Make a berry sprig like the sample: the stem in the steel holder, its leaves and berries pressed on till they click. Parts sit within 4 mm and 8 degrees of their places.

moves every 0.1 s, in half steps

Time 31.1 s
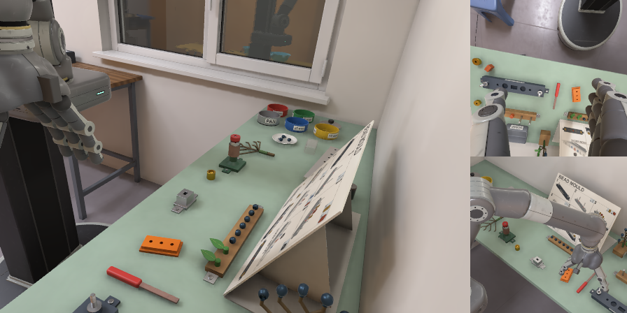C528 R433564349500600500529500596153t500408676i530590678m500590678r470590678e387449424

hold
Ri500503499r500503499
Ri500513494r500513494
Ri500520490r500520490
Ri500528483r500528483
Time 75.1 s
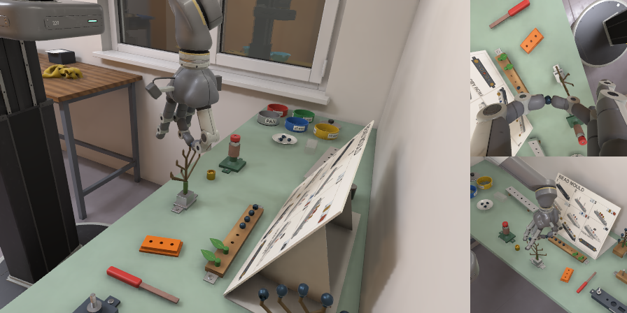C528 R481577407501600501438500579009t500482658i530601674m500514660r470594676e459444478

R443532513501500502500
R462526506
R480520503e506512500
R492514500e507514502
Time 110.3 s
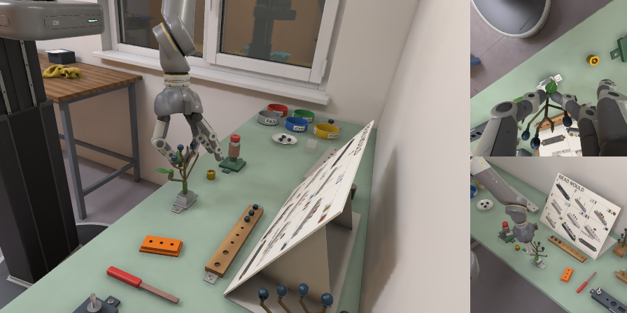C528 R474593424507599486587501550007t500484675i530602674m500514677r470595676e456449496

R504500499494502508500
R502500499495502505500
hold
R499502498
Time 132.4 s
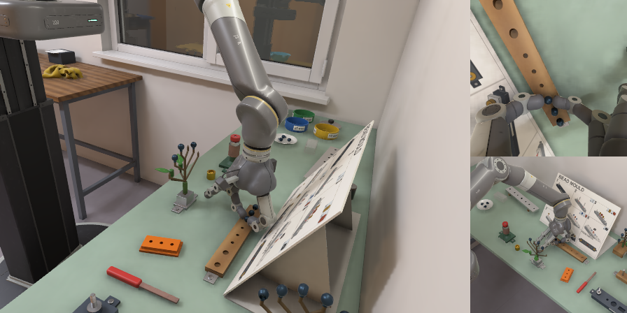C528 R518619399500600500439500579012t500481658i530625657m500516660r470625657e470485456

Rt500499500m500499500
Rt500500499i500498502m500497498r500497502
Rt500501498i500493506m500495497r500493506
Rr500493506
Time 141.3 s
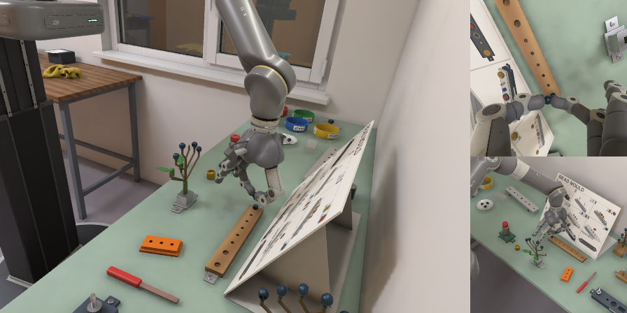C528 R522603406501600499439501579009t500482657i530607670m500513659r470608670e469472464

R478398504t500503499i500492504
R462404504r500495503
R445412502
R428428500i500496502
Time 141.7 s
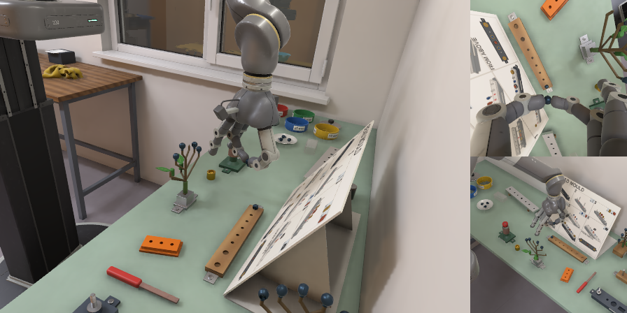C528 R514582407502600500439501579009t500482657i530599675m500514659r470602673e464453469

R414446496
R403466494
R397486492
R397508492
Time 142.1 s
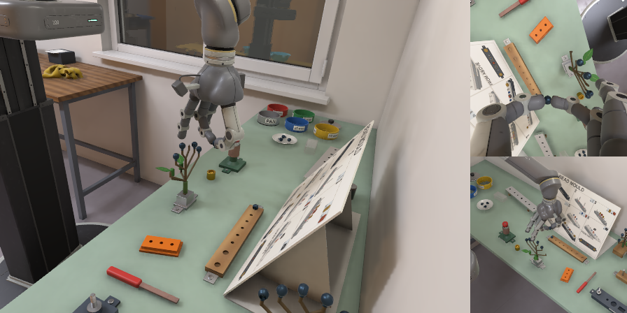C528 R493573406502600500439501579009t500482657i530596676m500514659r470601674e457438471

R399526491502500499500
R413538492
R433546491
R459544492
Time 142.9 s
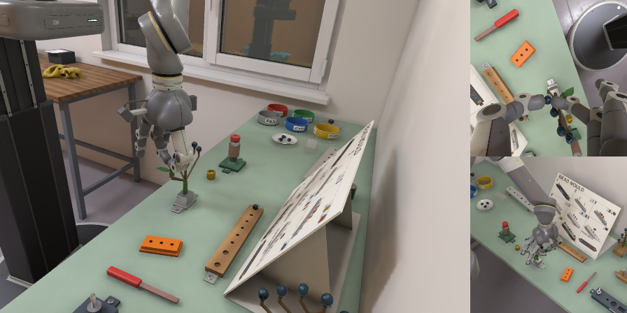C528 R471587403502600501439500579009t500482657i530595676m500514659r470601674e458440461

hold
hold
R500500500
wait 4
R500500500502500508500
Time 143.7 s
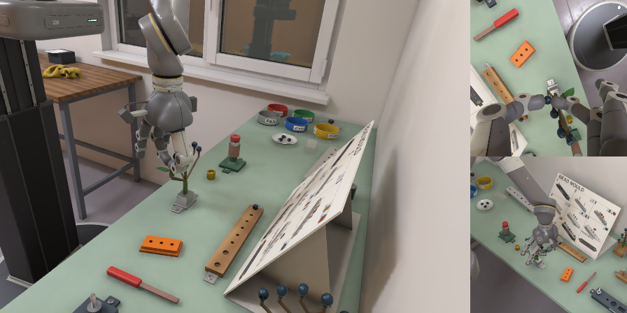C528 R471588403501600501439500579009t500482657i530595676m500514659r470601674e458440461

R500502500504500514500
R500504500503500510500
R499506498
R498504499
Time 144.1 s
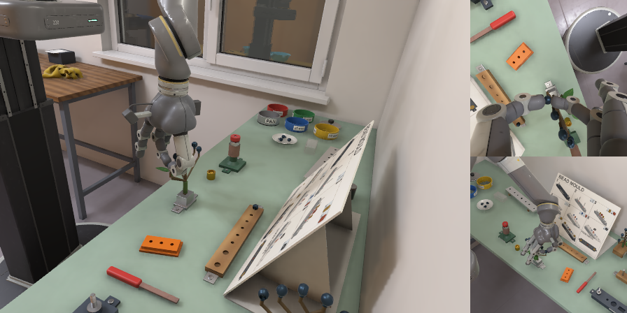C528 R471589403495600503439495579009t500482657i530595676m500514659r470601674e460444463

R500504500
R500504500
R500504500
R499504498
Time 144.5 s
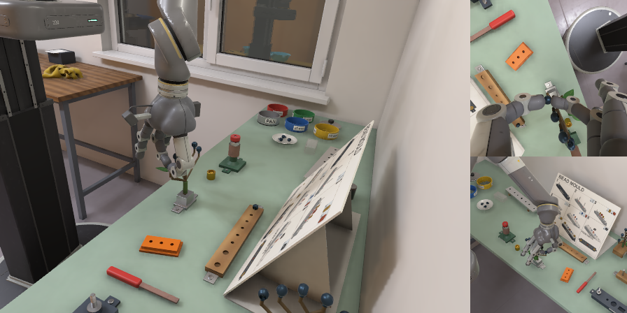C528 R471589403495600503439495579009t500482657i530595676m500514659r470601674e460444463

R499504496
R499504496
R499504496
R499504496
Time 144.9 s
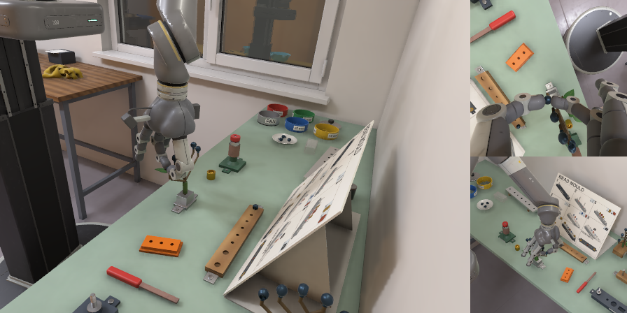C528 R471590402495600503439495579009t500482657i530595676m500514659r470601674e461445462

R501504498
R501504498
R499504496
R499504496
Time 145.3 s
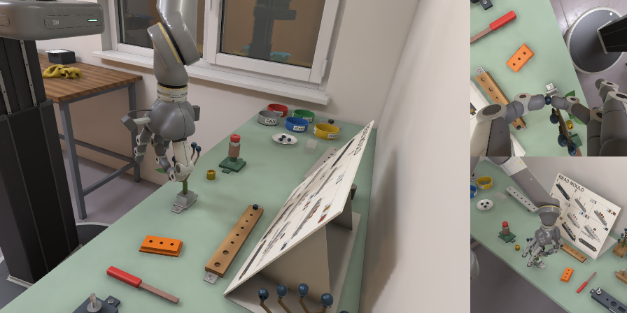C528 R471591401495600503439495579008t500482657i530595676m500514659r470601674e461446461

R499504496
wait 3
Rt500501499m500497499
R499500496t500499500m500499500
R499498496t500498500m500501500
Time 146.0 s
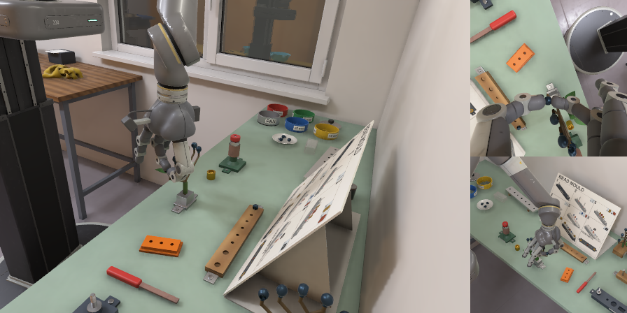C528 R471591401495600503439495579009t500482657i530595676m500514659r470601674e461446461

R498496499t500497500m500503500
R499488498t500496500m500504500
R501476498
R512464497i500514492m500503500r500511493
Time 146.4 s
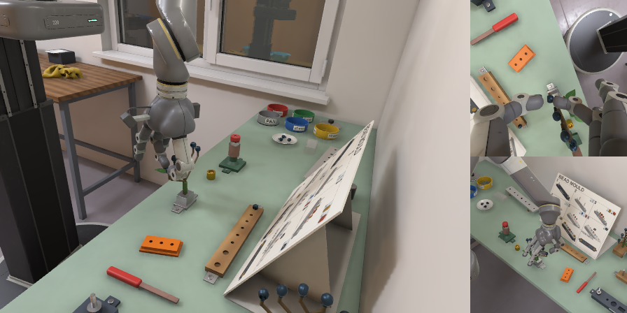C528 R471588401495600503439495579016t500479657i530595676m500518660r470601674e460444461

R526454497t500499501i500518489m500502500r500514491
R553448507i500519488r500514491
R577452517499500498500i500517488r500512491
R593470529i500512491r500509492
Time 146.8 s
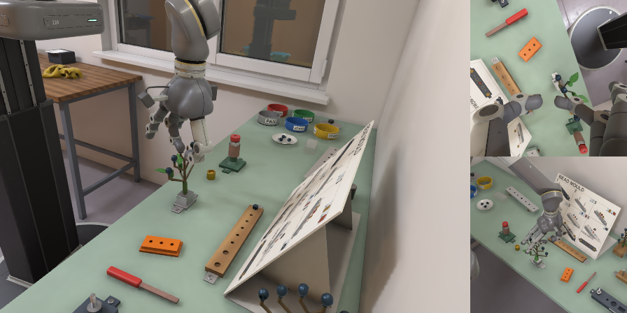C528 R482578402496600502439496579019t500477658i530616664m500520660r470616664e458440466

R596490537i500508494r500507494
R596512541499500498500i500504497r500505495
R594528542497500497500
R586544537
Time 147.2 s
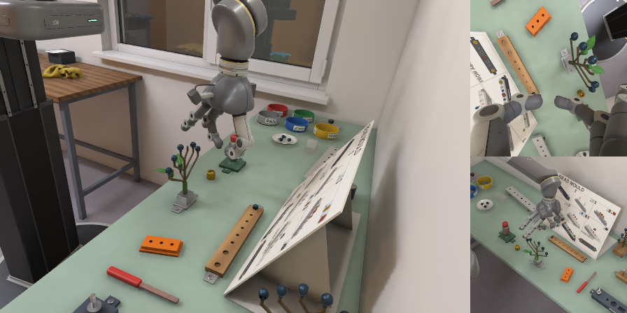C528 R503579411497600501439497579019t500477658i530624657m500520660r470623658e461447472

R581558533499500496500
R572572522
R561584513499500496500r500501500
R546592500
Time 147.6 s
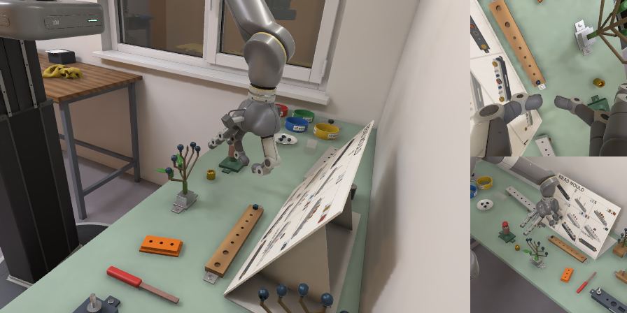C528 R519594417498600501439498579019t500477658i530624657m500520660r470625657e467464472

R532596488499500496500
R517588479i500500499
R506574476499500496500
R500552484i500501499
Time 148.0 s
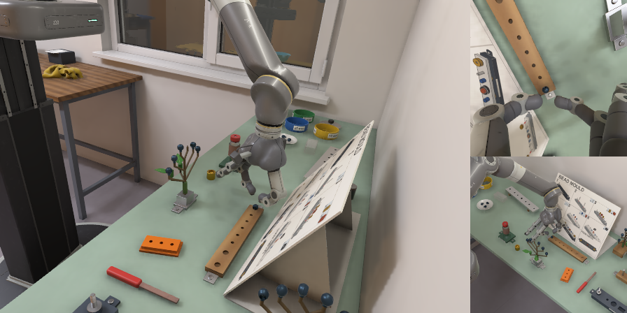C528 R524611414498600500439499579019t500477658i530623659m500520660r470625657e470481465

R497534490i500503497
R499520496i500503497
R499514498i500505496
hold
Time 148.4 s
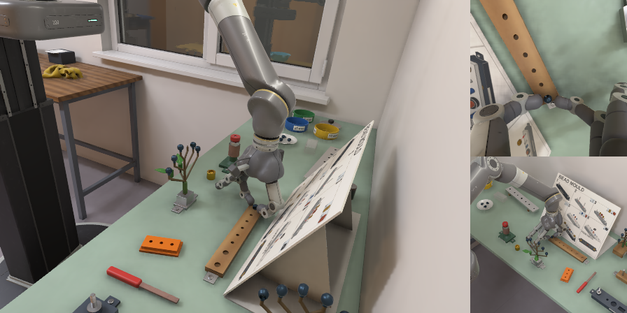C528 R524619412500600500439500579019t500477658i530620661m500520660r470625657e470485464

Ri500505496
hold
Ri500501499
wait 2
Rt500505500m500496500
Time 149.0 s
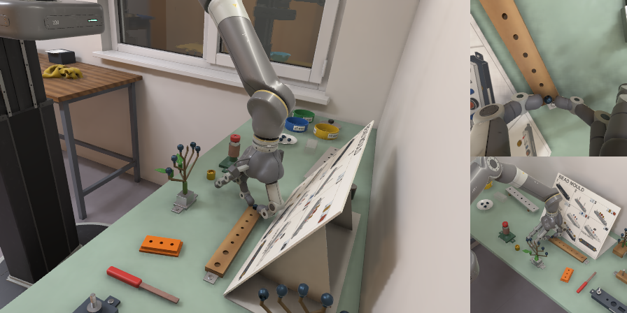C528 R524619412500600500439500579019t500477658i530625657m500520660r470625657e470485464

hold
Rm500496500
Rt500504500m500495500
Rt500499500m500499500
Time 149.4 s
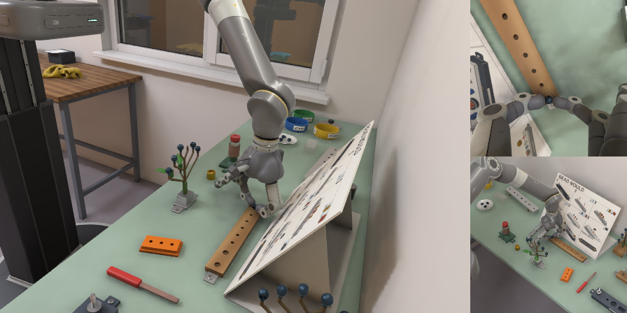C528 R524619412500600500439500579011t500482658i530625657m500516660r470625657e470485464

Rt500500499i500498502m500497498r500498502
Rt500501498i500493506m500495497r500493506
Rt500502498r500491508
R500496500t500503498i500492506m500495498r500491507
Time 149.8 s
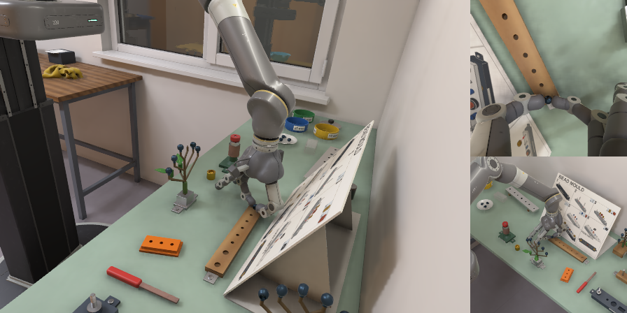C528 R524619412500600500439500579010t500481657i530620662m500515659r470619662e470485464

R498486501t500503499i500492506r500492506
R496474509i500492506r500492506
R492466523t500503499i500492505r500492505
R482454534i500492505r500493505
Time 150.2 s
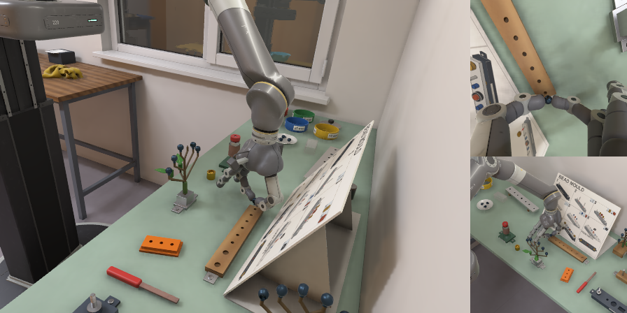C528 R523614414500600500439500579010t500482657i530610668m500515659r470610669e470480467

R471436541t500503499i500492505r500496502
R459426540i500492505m500495498r500496502
R449424534r500500499
R443426527
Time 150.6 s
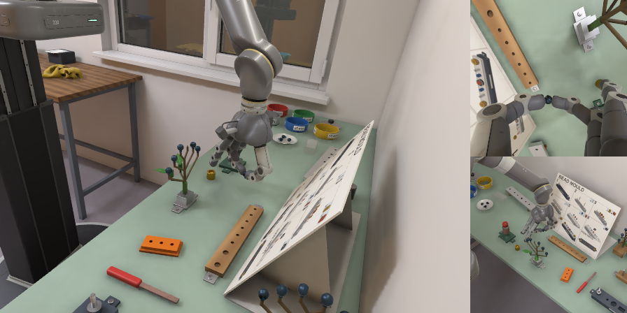C528 R515599423501600500439501579010t500482657i530601674m500515660r470600675e466462477

R439428520
R435432513
R430436508
R423440499
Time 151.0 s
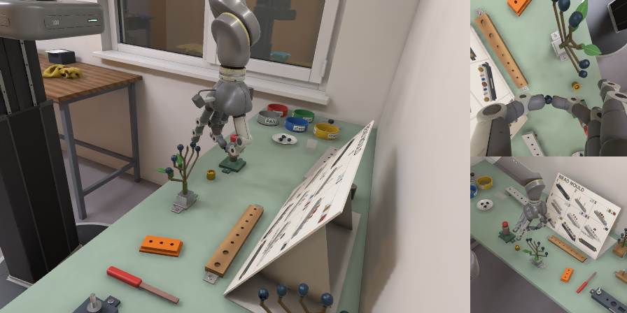C528 R500584426501600500439501579010t500482657i530600675m500515660r470601675e459444482

R419448492
R422466485
R432486478
R449502478
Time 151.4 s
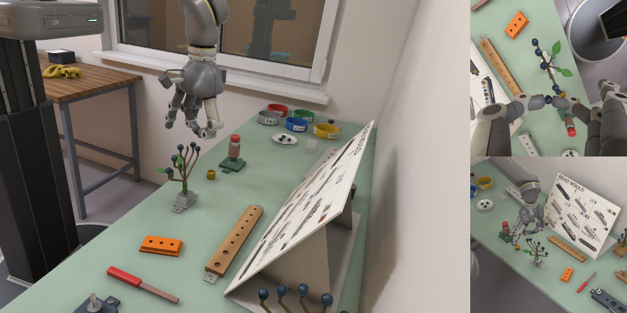C528 R484576423501600500439501579010t500482657i530600675m500515660r470601674e452433481

R468512481
R485514490
R495512495
R500508500
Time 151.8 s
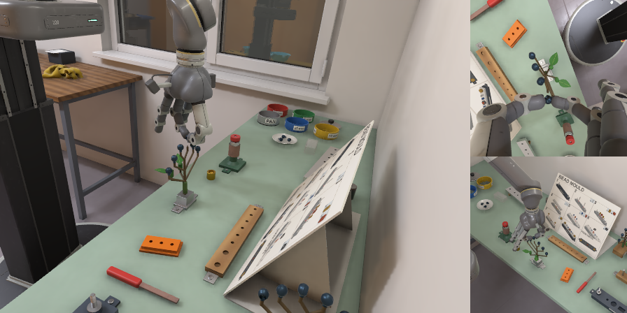C528 R479578420500600500439500579010t500482657i530600675m500515660r470601674e453434479

hold
hold
hold
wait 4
R497502495507500504500
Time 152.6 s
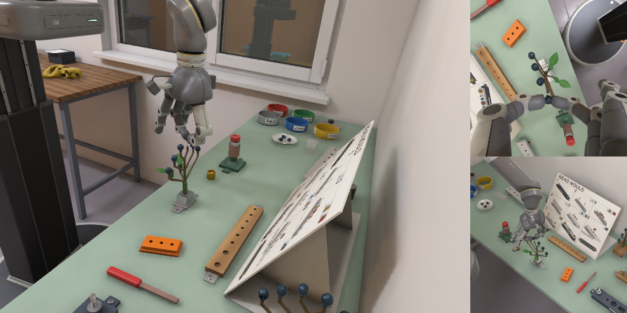C528 R479579421500600500439500579010t500482657i530600675m500515660r470601674e453434479

R496502493512500507500
R498504494508500506500
R499504498
R499504502
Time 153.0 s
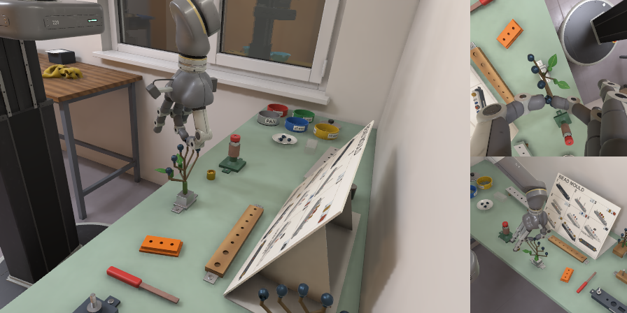C528 R479580420496600505439493579010t500482657i530600675m500515660r470601674e455436475

hold
R499504498
R500506500
R502504501
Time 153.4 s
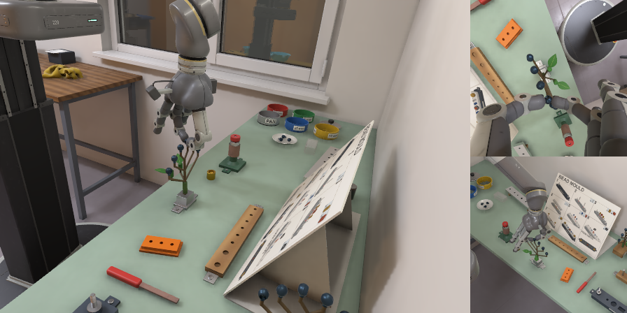C528 R479580420496600505439493579010t500482657i530600675m500515660r470601674e456437475

R504502501
R504502501
R504504501
R505504503
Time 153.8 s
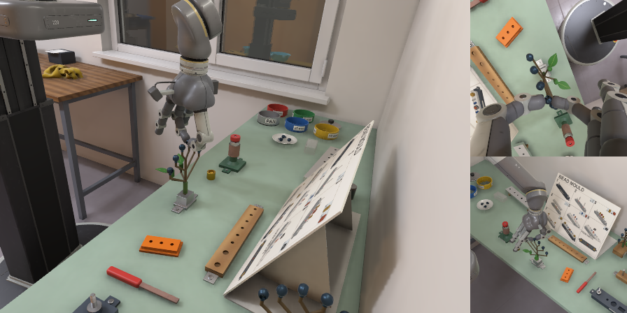C528 R480581420496600505439493579009t500482657i530600675m500515660r470601674e456437475

R505504503
R504504501
R504504501
R505504503
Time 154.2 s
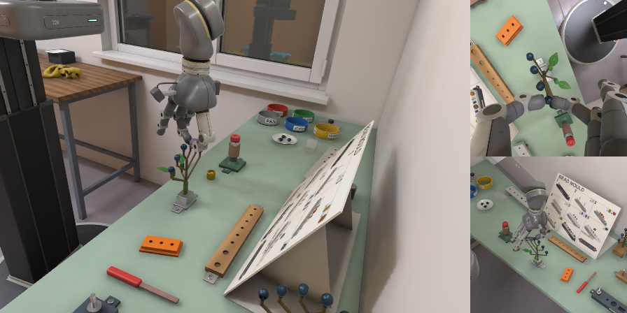C528 R481581420496600505439493579009t500482657i530600675m500515659r470601674e456438475

R505504503
R502504499
R497502497
R495502497
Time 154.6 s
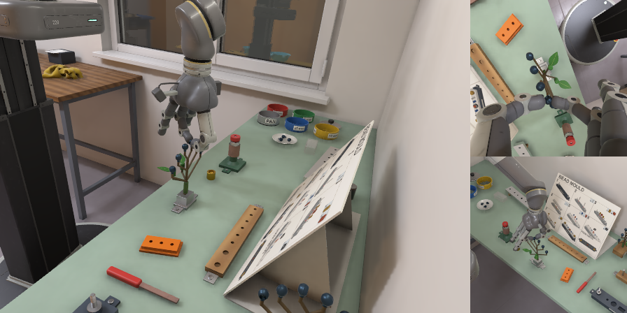C528 R481581421496600505439493579009t500482657i530600675m500515659r470601674e456438476

R493502498
R493500498
R493500498
hold
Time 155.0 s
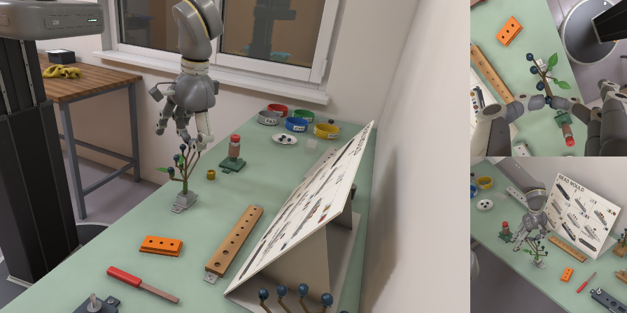C528 R480581420496600505439493579009t500482657i530600675m500515659r470601674e456437475

hold
hold
Rt500501500m500497499r500504498
Rt500500499m500499500r500501500
Rt500498500m500501500
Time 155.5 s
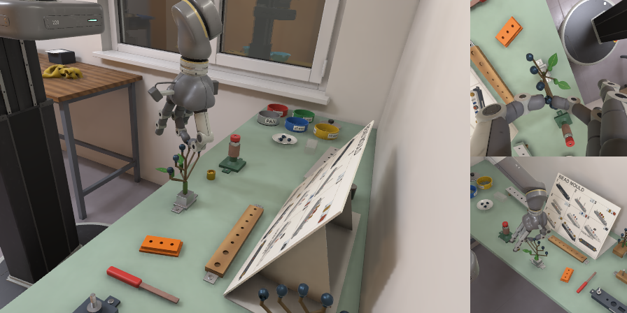C528 R480581420496600505439493579010t500482657i530600675m500515660r470602674e456437475

Rt500497500m500503500
Rt500496500m500504500
Rt500492500i500507496m500509500r500508495
Rt500492500i500514491m500509500r500516489
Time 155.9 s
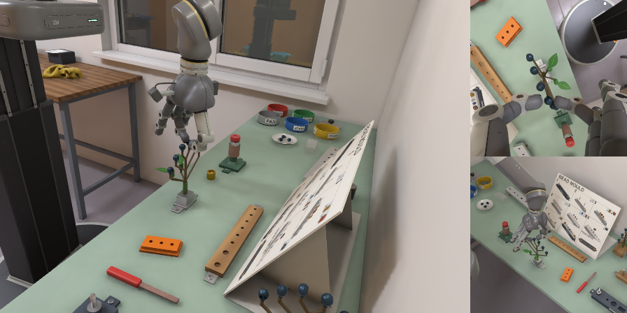C528 R480581420496600505439493579022t500476657i530603673m500521659r470603674e456437475

Rt500494501i500514491r500513491
Ri500513491r500515489
Ri500513490
Ri500510492r500509493
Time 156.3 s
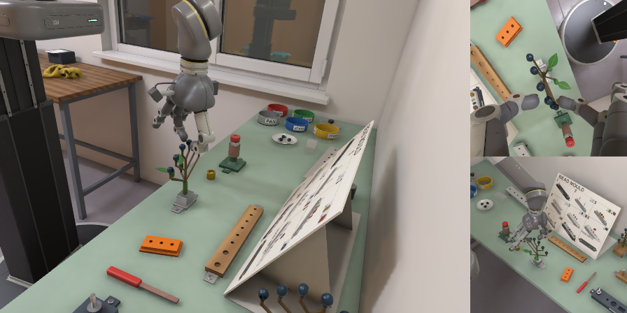C528 R480581420496600505439493579031t500472658i530620661m500526660r470617663e456437475

Rr500505496
R500498500i500503497r500505496
hold
R500494500r500505496
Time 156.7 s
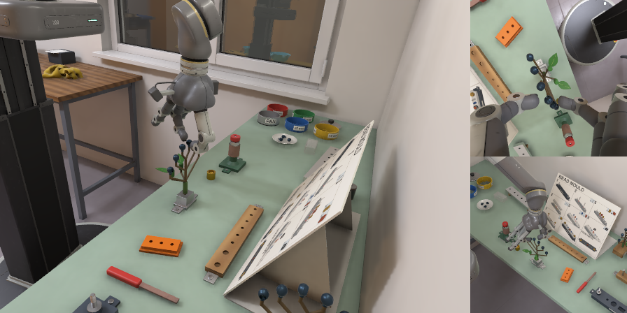C528 R480581420496600505439493579032t500471658i530622659m500526660r470621660e456437475

R500486500i500503497r500504496
R500478500
R500470500
R496458501
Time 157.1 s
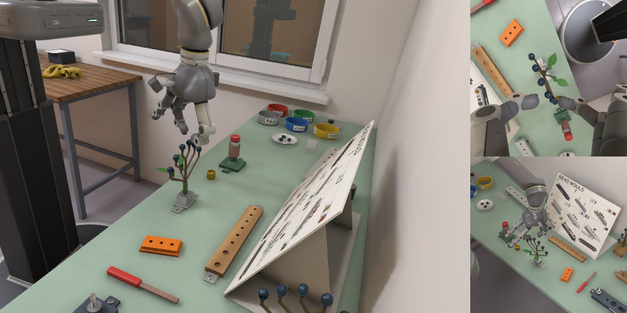C528 R480575420496600505439494579032t500471658i530622660m500526660r470624657e454434476

R489446505
R482442509i500504496
R472446511
R468458512
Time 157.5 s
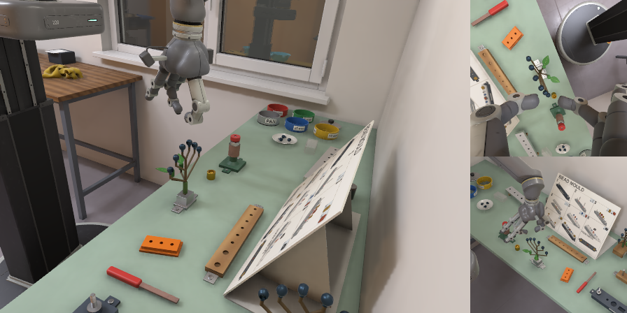C528 R475563422496600505439494579032t500471658i530622660m500526660r470625657e446425480

R472470511i500503497
R480480509
R487486505
R493490504
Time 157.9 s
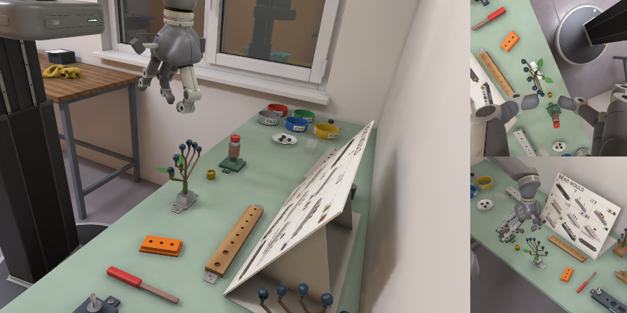C528 R471559424496600505439494579032t500471658i530621660m500526660r470625657e441420481

R497496503i500503497
hold
hold
Ri500503497
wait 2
Ri500503497
hold
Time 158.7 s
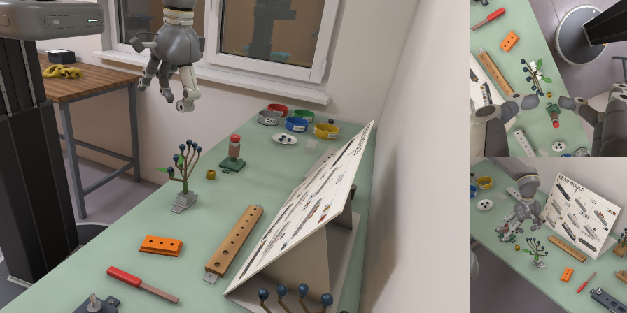C528 R470559424496600505439493579032t500471658i530618663m500526660r470625657e441419482

Ri500503497
Ri500507494
hold
hold
hold
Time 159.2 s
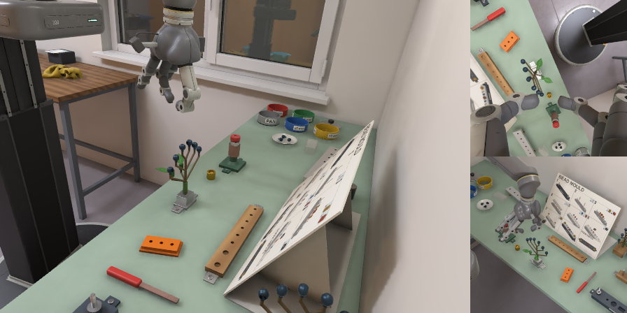C528 R470559424496600505439493579032t500471658i530623659m500526660r470625657e441419482

hold
hold
hold
hold
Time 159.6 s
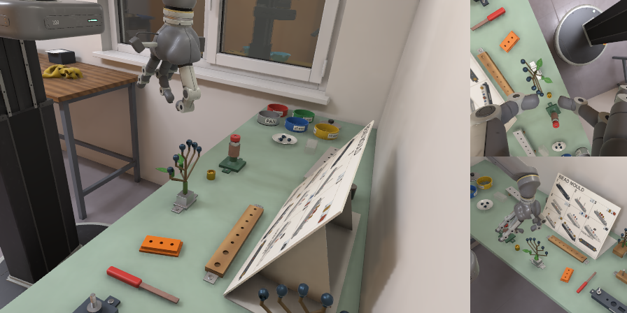C528 R470559424496600505439493579032t500471658i530625657m500526660r470625657e441419482

done
